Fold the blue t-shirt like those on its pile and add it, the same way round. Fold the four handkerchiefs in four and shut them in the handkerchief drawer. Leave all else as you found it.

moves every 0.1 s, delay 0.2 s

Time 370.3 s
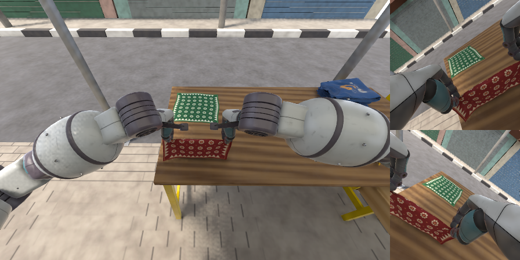C548 R535611345500600500500500600000t521550652i530568654m506568653e646572290 L478613345500600500500500400000t521446651i529433654m506436652e374598286 E500548

R500510514498500500500 L500510514498499500500
R500512516497500500500e496500504 L500511516498499500500
R500511517497500500500 L500511517497500500500
R500510518497500500500 L500511518497500500500
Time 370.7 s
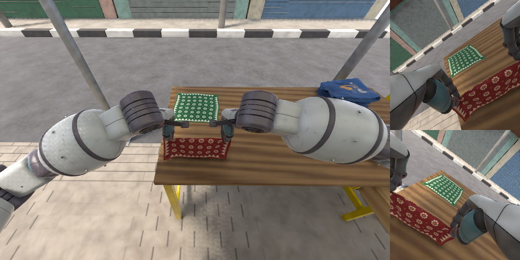C548 R535614349500600498500502600000t521550652i530568654m506568653e646573291 L479616349500600498500498400000t521446651i529433654m506436652e375599286 E500548

R500511519496500500500 L500511519496500500500
R500511520496500500500 L500510520496500500500
R500512519496500500500 L500511520496500500500
R501513517495500500500 L500513517495500500500
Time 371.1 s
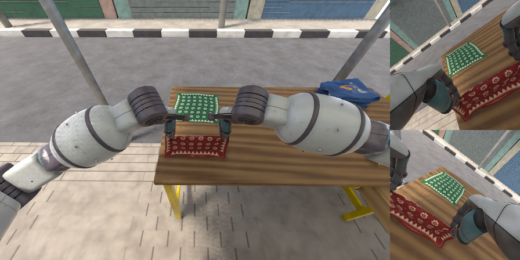C548 R535619357500600492500508600000t521550652i530568654m506568653e643573294 L479620356500600492500492400000t521446651i529433654m506436652e378600288 E500548

R501514515495500500500 L500514515495500500500
R500514515496500500500e493502507 L500514515496500500500
R500515515496500500500e493502507 L500514515496500500500i500516493e505500505
R500514515496500500500e493502506 L499514516496500500500e505499506
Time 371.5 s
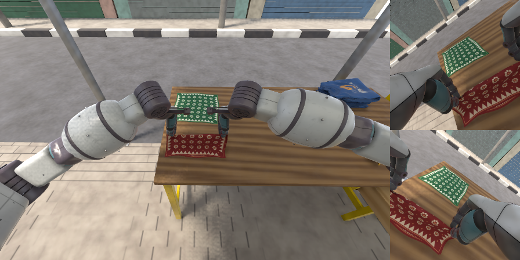C548 R535624363500599484500516599000t521550652i530568654m506568653e640575296 L479626363499599485500485401000t521446651i529433654m506436652e381600291 E500548

R500514515496500501500 L499514516496500500500
R500514515496500501500 L500515515496500500500
R500514515496501500500 L501514514496500500500
R500512514496500500500 L500513513496500499500t504484493i498514494
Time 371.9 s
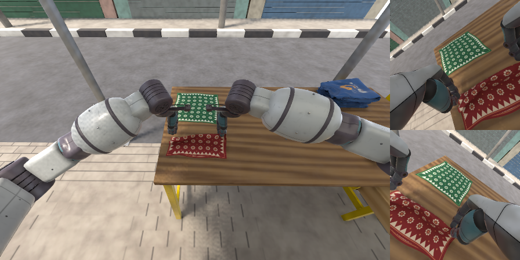C548 R535630369500598478499522598000t521551652i530568654m506568653e637576299 L478632369499598478500478402000t520443650i531435653m506436652e384600293 E500548

R499508508498500500500 L500508508
L500502503500500500500
hold
L500499499500500500500t505486494i500514494
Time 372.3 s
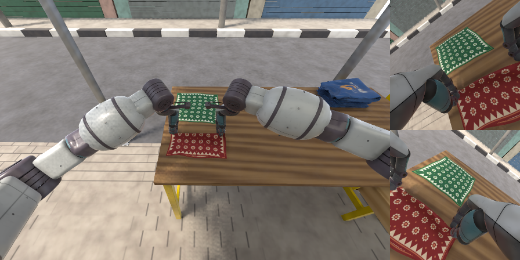C548 R535634373500596473500527596000t521551652i530568654m506568653e633578301 L478636373500596473500473404000t519443650i529434654m506436652e387601295 E500548

Lt503493497i501509497m500501500
Lt502500499i501504499m500498501
Lt501507501i500499500m499496502
Lt501508502i500498501m499495502
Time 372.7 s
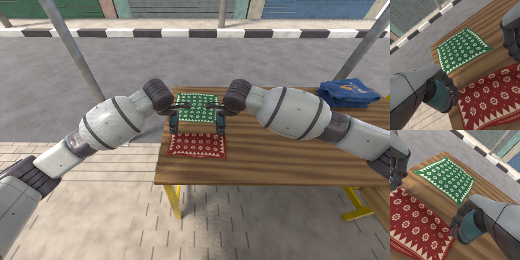C548 R535634374500597474500526597000t521551652i530568654m506568653e633578301 L478636374500596474500474404000t520443650i531434654m506435652e387601296 E500548

Lm499497502
Lt501498500i500502500m500501500
Lt500504501i500501500m500503500
Lt500502501i500502500m501504500
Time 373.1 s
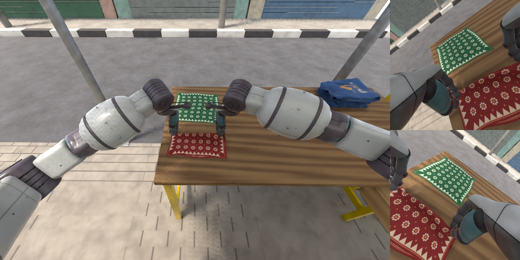C548 R535634374500597474500526597000t521551652i530568654m506568653e633578301 L478636374500596474500474404000t521451651i531432655m505431655e387601296 E500548

Lt500502501
Lt500500501
Lt501499501i499501500
Lt501498501
Lt501496501i499501500m500501500
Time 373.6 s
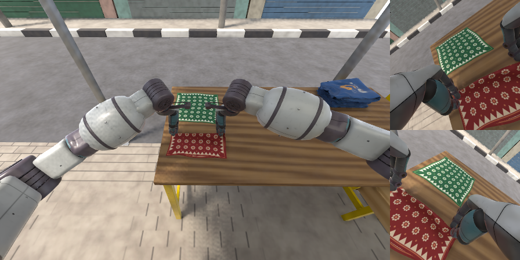C548 R535634374500597474500526597000t521551652i530568654m506568653e633578301 L478636373500596474500474404000t520452652i531434655m506435655e387601295 E500548

Lt501492497i499507497m500504498
Lt502483493i499513495m501506497
Lt502489496i500509497m500503499
Lt502489496m500502499
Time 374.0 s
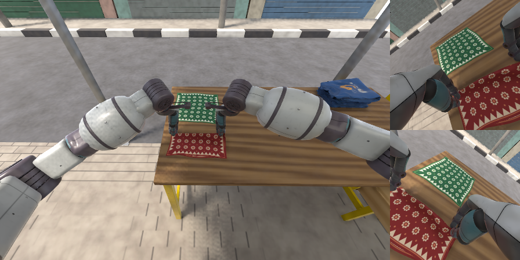C548 R535634374500597474500526597000t521551652i530568654m506568653e633578301 L478636373500596474500474404000t521450654i530435655m506436654e387601295 E500548

Lt501497499i500503499m500499500
Lt500499499i500501499m500499500
Lt500499499
hold
Li500501500
